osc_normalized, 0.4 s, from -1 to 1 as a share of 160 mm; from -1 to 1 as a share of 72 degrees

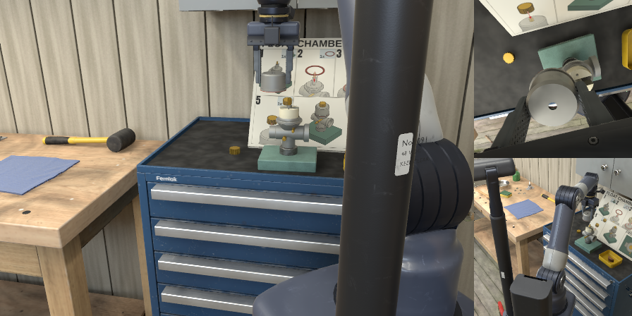R 569 -69 198, 1 0 -100, -54 -84 -1, 56. Base. Camera -320 378 366, 87 -35 -34, -38 -93 -2

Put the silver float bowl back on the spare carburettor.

[-0.189, -0.120, -0.127, 0.000, 0.000, 0.000, 0.11, 0.000, 0.000, 0.000]
